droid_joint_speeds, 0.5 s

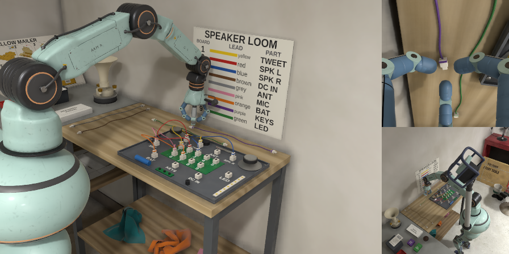R joints 0 59 63 6 51 -162, 643 21 30, 2 8 -100, -93 37 1, 27, tips 0 -21 132, 18 10 132, -20 12 132. Torso joints 306. Base. Camera -412 -900 603, 69 61 -39, 67 -74 2

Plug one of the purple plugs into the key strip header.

[-0.02, 0.05, -0.09, -0.03, 0.10, -0.10, 0.83, 0.000, 0.001, 0.002, 0.001, 0.000, 0.000, 0.004, -0.003, 0.001, 0.000, 0.000, 0.000, 0.000]
